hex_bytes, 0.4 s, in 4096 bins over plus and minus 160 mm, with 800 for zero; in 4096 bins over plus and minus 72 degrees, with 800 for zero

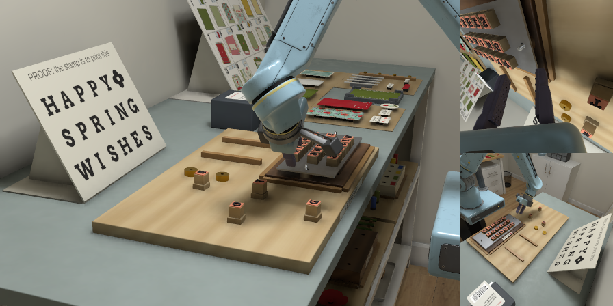R 118 385 1162, 24 77 59, -28 64 -72, 35. Camera 1287, 1 31 95, 100 -2 0

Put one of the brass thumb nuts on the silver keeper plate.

3D98657915C07FF7FE853
